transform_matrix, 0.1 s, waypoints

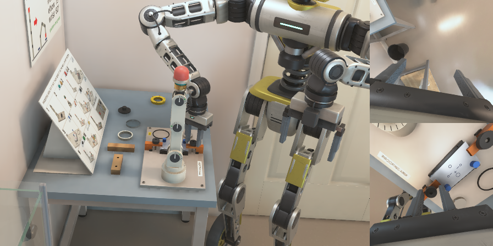R 289 -209 60, 0 0 -100, 0 -100 0, 35. L 528 235 353, 0 0 -100, 0 100 0, 110. Base. Camera 1469 452 936, -74 -44 -51, -55 83 8
right matrix: 1.000 -0.004 -0.002 0.289 -0.004 -1.000 0.000 -0.209 -0.002 0.000 -1.000 0.060; gripper: 0.035
left matrix: -1.000 0.000 0.000 0.528 0.000 1.000 0.000 0.235 0.000 0.000 -1.000 0.353; gripper: 0.110
base: 0.000 0.000 0.000

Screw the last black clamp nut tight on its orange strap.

right matrix: 0.999 0.041 -0.002 0.289 0.041 -0.999 0.000 -0.209 -0.002 0.000 -1.000 0.060
